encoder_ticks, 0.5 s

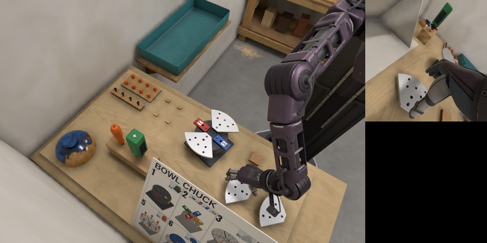R joints 89 14 -135 73 83 -79 154, 525 -179 79, 0 -2 -100, -1 -100 2, 81, tips 12 -11 103, 20 89 104, 6 90 105, -9 34 56, -18 33 49. Torso joints 797. Base. Camera 821 -228 854, -43 -28 -86, -56 83 2
3058,2208,507,2880,2997,1146,3803,81,12,-11,103,20,89,104,6,90,105,-9,34,56,-18,33,49,797,0,0,2048

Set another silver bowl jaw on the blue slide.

2999,2188,507,2819,2977,1168,3800,81,12,-11,103,20,89,104,5,89,105,-9,34,56,-18,33,49,797,0,0,2048
